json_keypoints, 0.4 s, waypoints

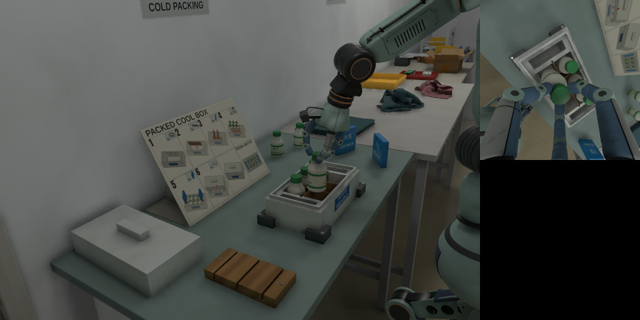R 334 156 196, 32 1 -95, 48 -86 15, 28, tips 0 -22 146, 19 11 146, -19 10 146. Base. Camera -36 1012 566, 55 -75 -38, -82 -57 -6
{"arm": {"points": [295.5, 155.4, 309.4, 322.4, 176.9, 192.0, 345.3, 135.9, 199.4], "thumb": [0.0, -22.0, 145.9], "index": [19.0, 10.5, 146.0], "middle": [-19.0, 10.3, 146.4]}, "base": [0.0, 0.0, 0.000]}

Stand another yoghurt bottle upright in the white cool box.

{"arm": {"points": [298.6, 155.5, 285.3, 327.2, 170.4, 168.5, 342.7, 142.2, 173.3], "thumb": [0.0, -10.3, 140.7], "index": [4.9, 2.6, 139.0], "middle": [-2.2, 1.3, 137.8]}}
